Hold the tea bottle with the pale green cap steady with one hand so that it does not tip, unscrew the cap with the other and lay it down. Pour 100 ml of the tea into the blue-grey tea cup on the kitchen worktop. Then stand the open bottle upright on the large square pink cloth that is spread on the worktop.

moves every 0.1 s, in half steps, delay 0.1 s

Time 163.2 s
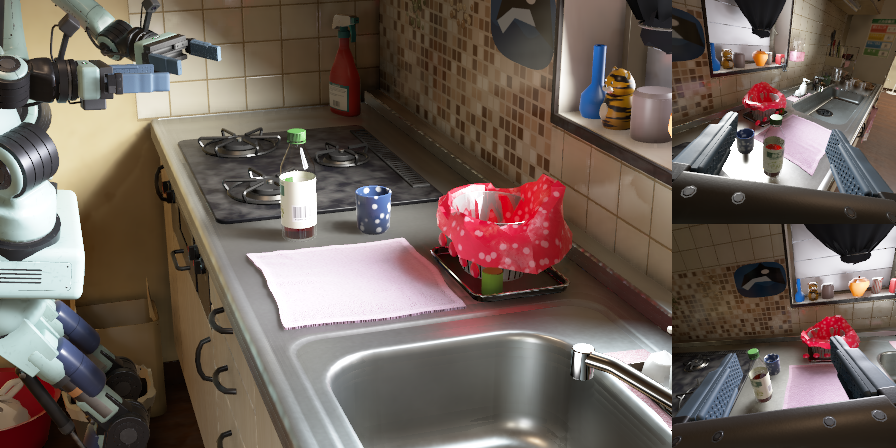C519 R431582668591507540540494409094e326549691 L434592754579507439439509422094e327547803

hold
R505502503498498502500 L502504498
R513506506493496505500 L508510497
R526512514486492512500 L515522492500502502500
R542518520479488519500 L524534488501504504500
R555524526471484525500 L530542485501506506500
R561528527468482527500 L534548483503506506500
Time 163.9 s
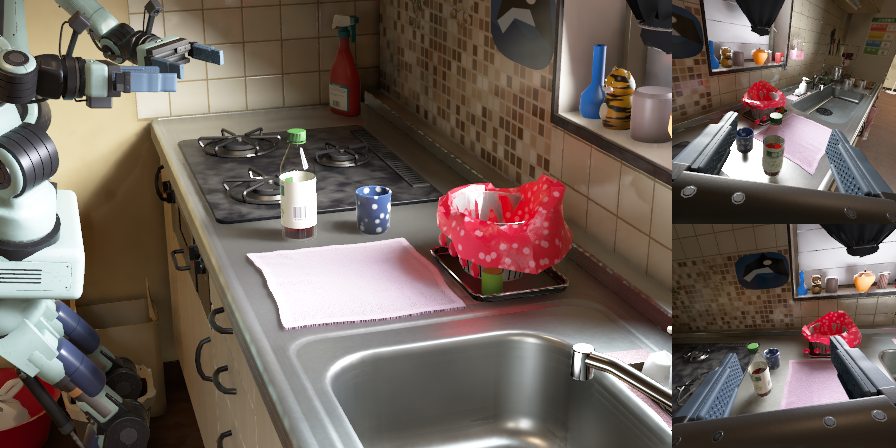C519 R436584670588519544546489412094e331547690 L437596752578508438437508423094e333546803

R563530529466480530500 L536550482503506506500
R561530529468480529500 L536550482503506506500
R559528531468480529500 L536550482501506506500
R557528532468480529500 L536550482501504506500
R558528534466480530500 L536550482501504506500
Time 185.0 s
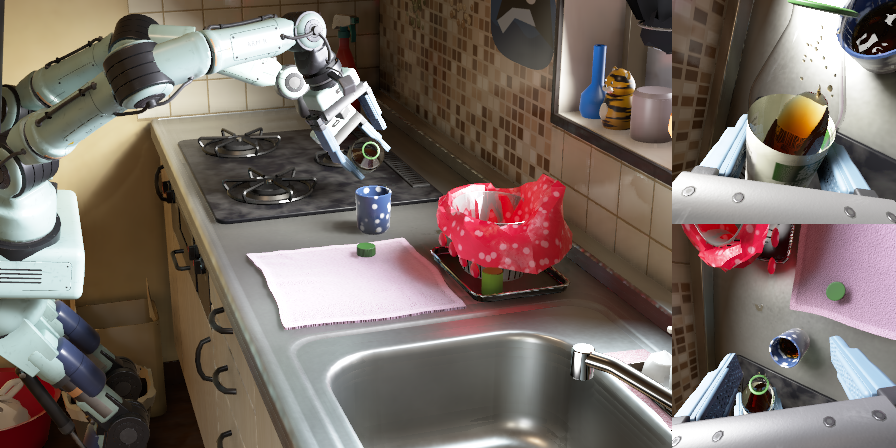C519 R510623710541590516430543443094e424579659 L517646760569573504432566467066e405583750

hold
hold
hold
hold
hold
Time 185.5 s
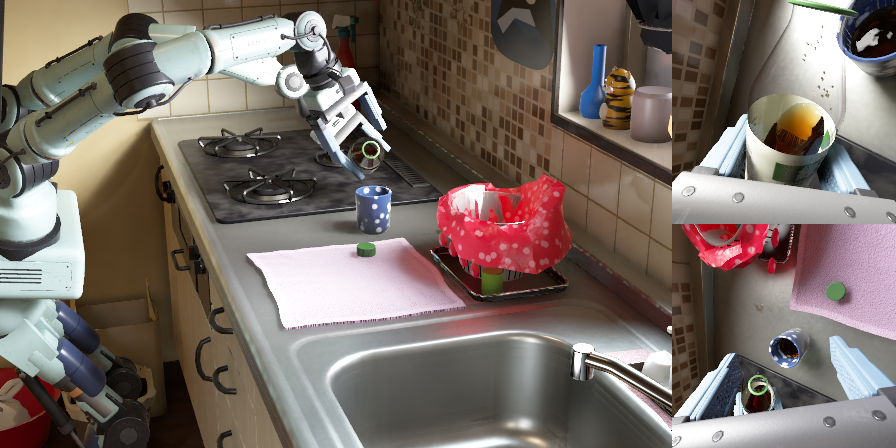C519 R510623710541590516430543443094e424579659 L517646760569573504432566467066e405583750

hold
hold
hold
L498502502506500501500
L499504504512500502500
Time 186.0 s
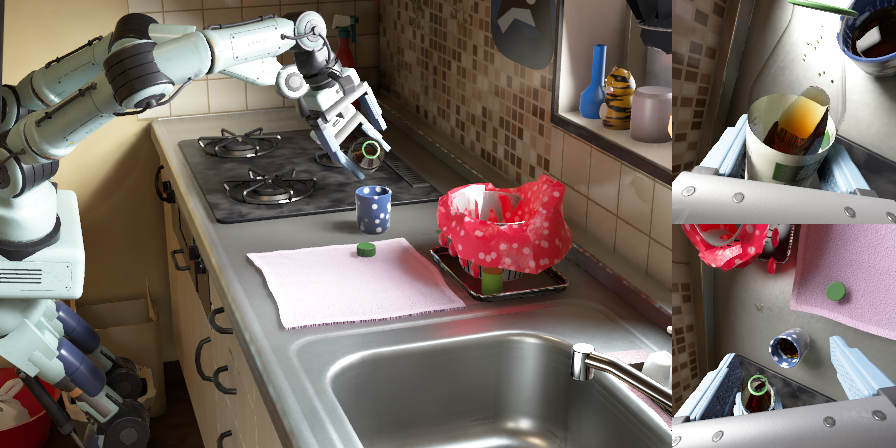C519 R510623710541590516430543443094e424579659 L517646761569573504432566467066e405583750

L499508506521500503500
L499512508527500502500
L500514510533500503500
L498514510535500503500
L499500508535500503500
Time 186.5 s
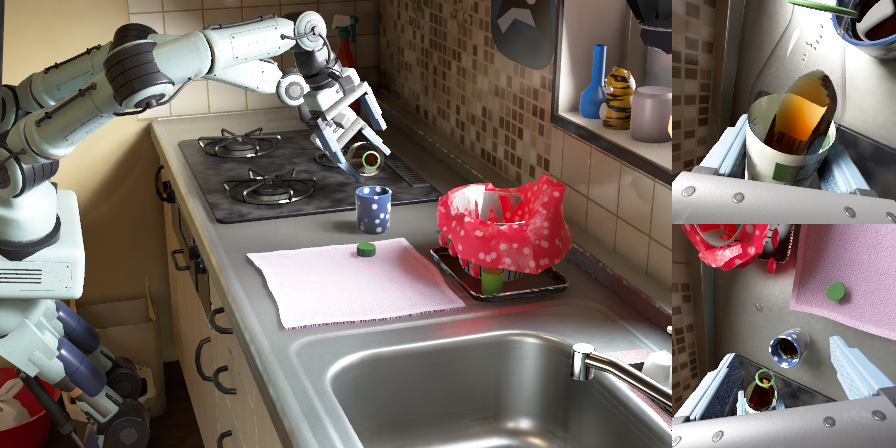C519 R510623710541590516430543443094e424579659 L517649763567572519431569481066e406588743

L499486504533500503500
L499478504527500502500
L498480502520500501500
hold
hold
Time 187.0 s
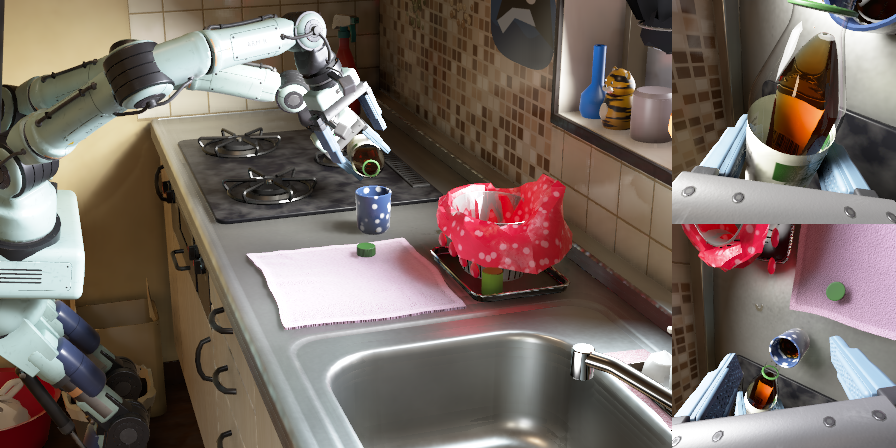C519 R510623710541590516430543443094e424579659 L517646763566569529430571491066e405593737

hold
L500498500
hold
hold
hold
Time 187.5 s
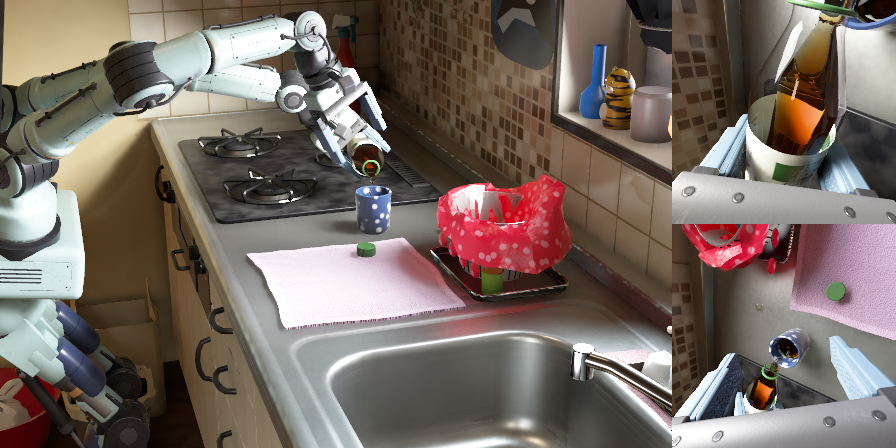C519 R510623710541590516430543443094e424579659 L517646763566569530430571492066e405593737

hold
hold
hold
hold
hold
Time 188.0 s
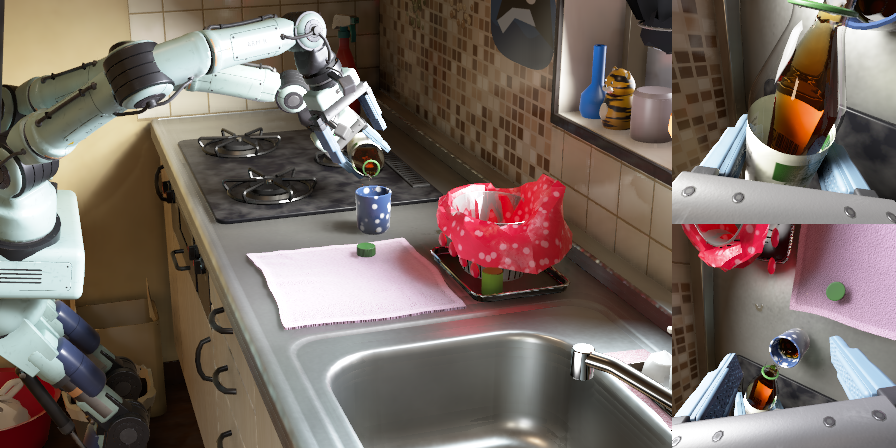C519 R510623710541590516430543443094e424579659 L517646763566569530430571492066e405593737

hold
hold
hold
hold
L500500500498500500500
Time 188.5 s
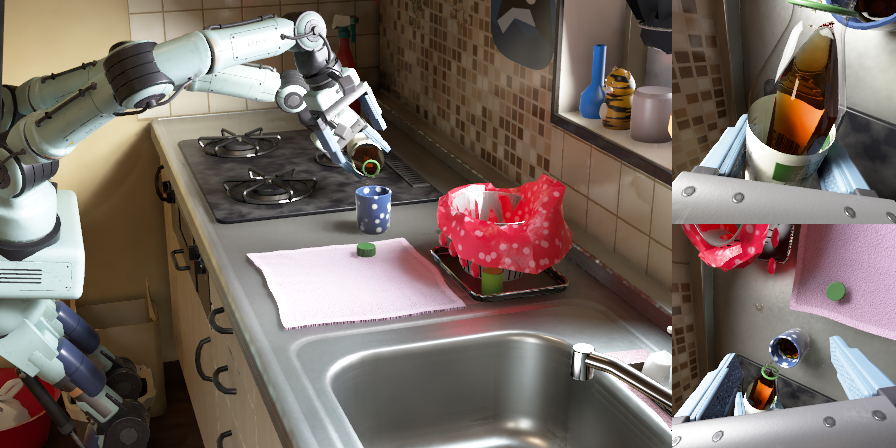C519 R510623710541590516430543443094e424579659 L517646763566569530430571492066e405593737

L500508498490500500500
L500518498480500499500
L499518496469500497500
L499510494461500496500
L500492488455500495500
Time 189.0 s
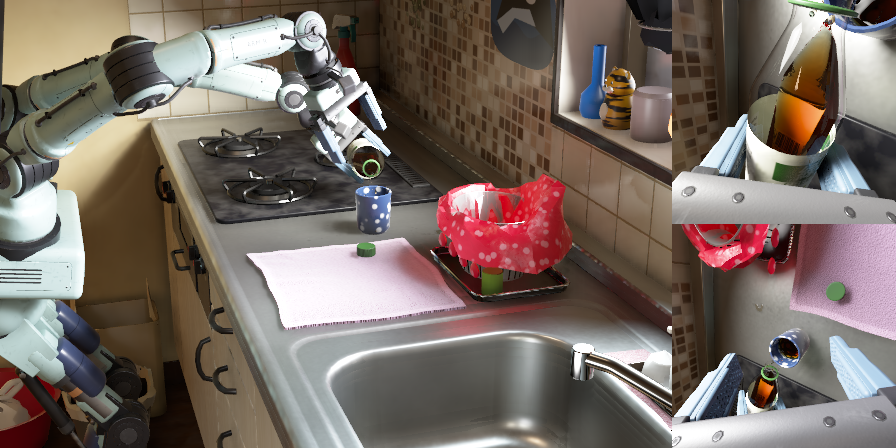C519 R510623710541590516430543443094e424579659 L517649762567572518431570480066e405589741

L500482486455500495500
L500480488465500497500
L501486492
hold
hold
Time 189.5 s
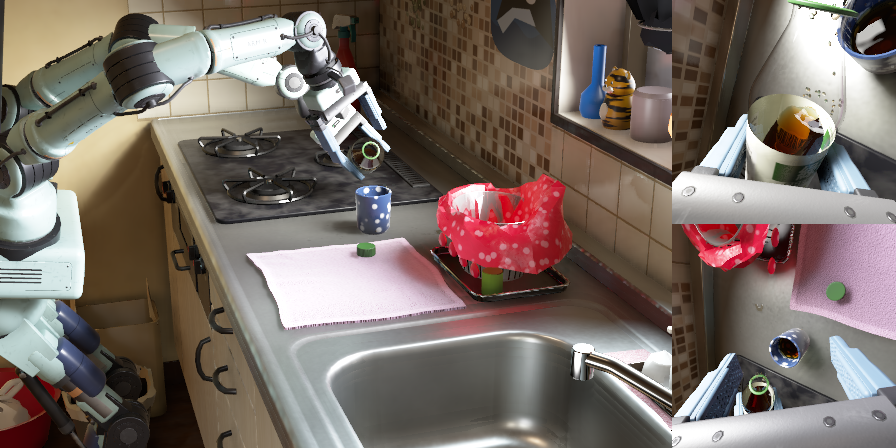C519 R510623710541590516430543443094e424579659 L517647761568573504432566467066e405583750

hold
hold
hold
hold
hold
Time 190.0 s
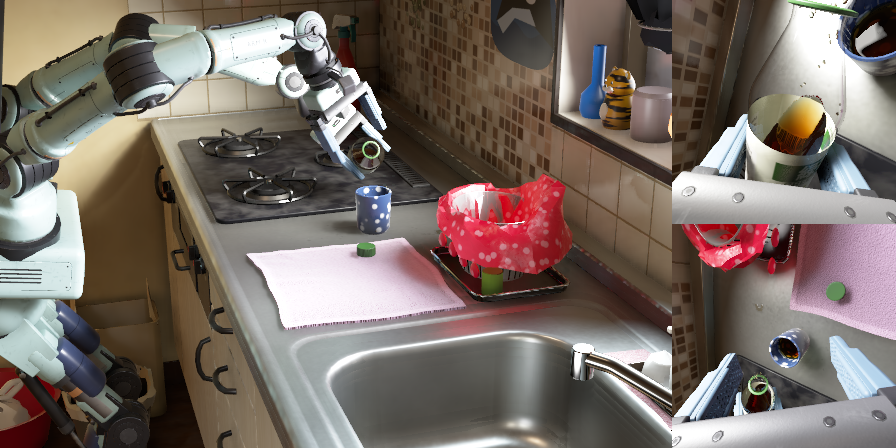C519 R510623710541590516430543443094e424579659 L517646761568573504432566467066e405583750

hold
hold
hold
hold
hold
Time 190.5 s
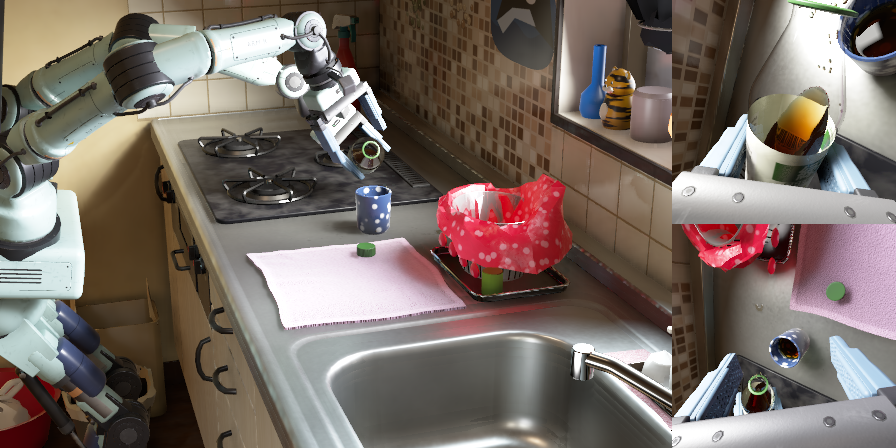C519 R510623710541590516430543443094e424579659 L517646761568573504432566467066e405583750

hold
hold
hold
R500500498 L498498498
R500496484500502500500 L495498491494500499500
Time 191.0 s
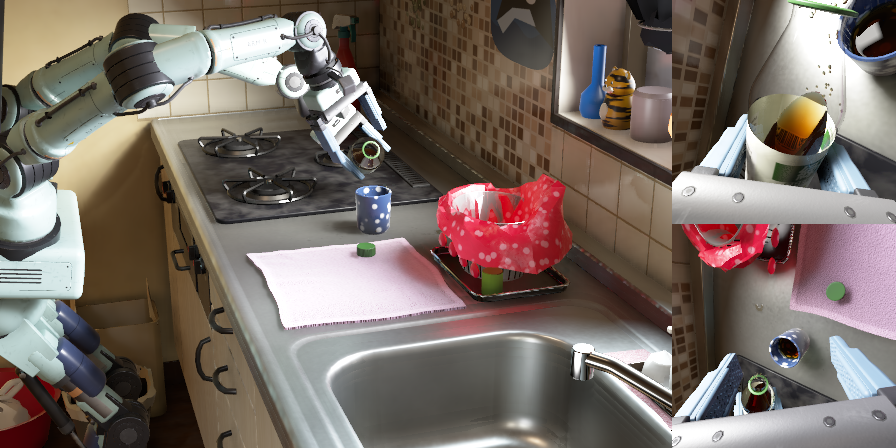C519 R510623710541590516430543443094e424579659 L517646761568573504432566467066e405583750

R498490464500506500500 L487494480488502500500
R498480432500512500500 L476490459476504500500
R495474404500518500500 L465488443466506501500
R496468381500522500500e457480460 L458484427458508500500
R495466373500524500500e457480460 L456484422454508501500
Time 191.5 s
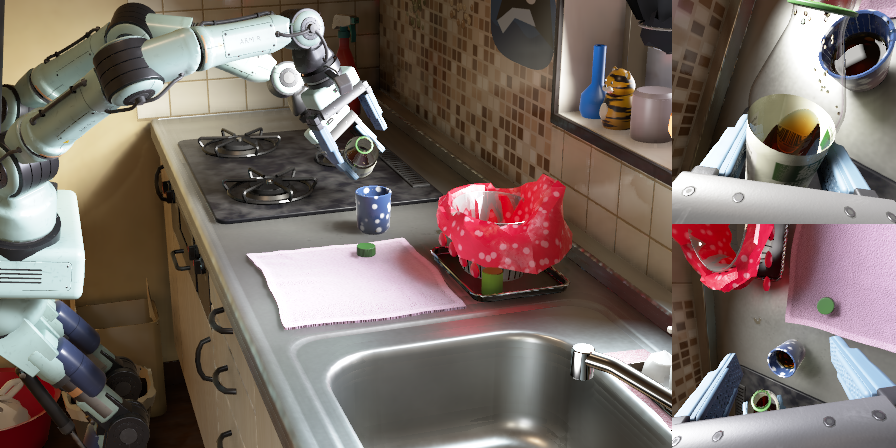C519 R509618695543590512424543450094e419576655 L512645751568572488431558457066e403576754

R494464369500526500500e460484462 L455482418454510501500
R494464369500526500500 L456482414454510501500e483462561
R494466369500526500500 L456482410454510501500
R494466369500526500500 L457482405454510501500
R494466369500524500500 L456482400452508501500
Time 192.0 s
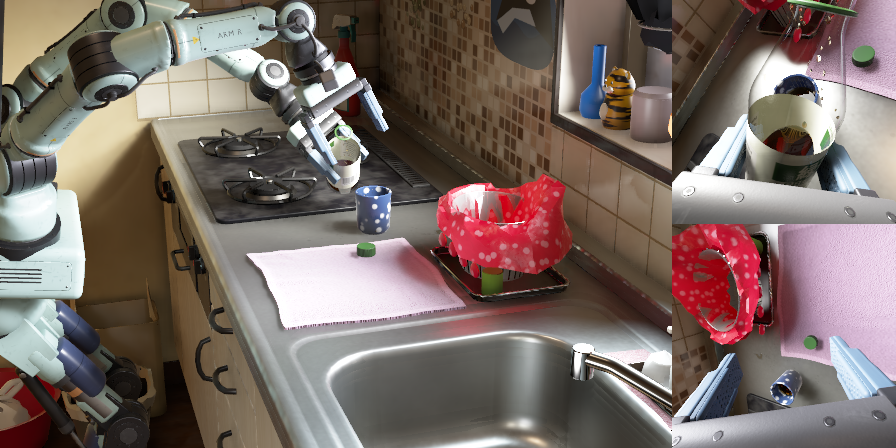C519 R508612669544590505417543464094e412573648 L503642734566565462428542445066e400569767

R494464369500524500500 L458482397454508501500
R495466375500524500500 L461484393454508501500
R494468380498524500500 L465486390458508500500e526540579
R495472389498522500500 L469488389460508502500e529544556
R495474400498520500500 L471490393464508502500
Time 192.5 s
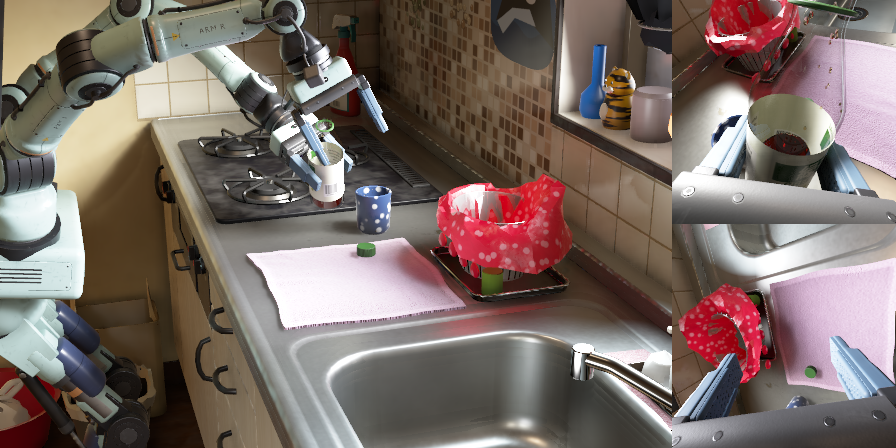C519 R507606647544590498413543477094e409572646 L497640715564552443425526439066e403573782

R496476410500518500500 L475488393465508499500
R496480424500514500500 L478492384467506499500
R497484440500512500500 L480494373465506499500
R498490460 L483498365466506501500
L483502363466506501500
